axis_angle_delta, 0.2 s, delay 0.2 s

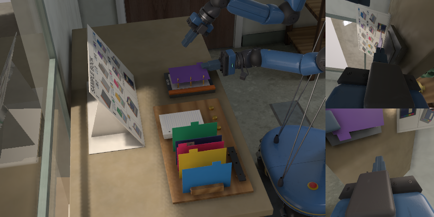R 604 -168 108, 64 6 -77, 77 0 64, 0. L 546 -63 53, 99 10 0, 0 0 -100, 0. Base. Camera 877 1413 1109, -8 -76 -64, -99 14 -5

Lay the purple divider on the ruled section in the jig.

right position: 0.0 0.0 0.0
left position: 0.0 0.0 -0.2; gripper: 0.0
base: 0.0 0.0 0.0
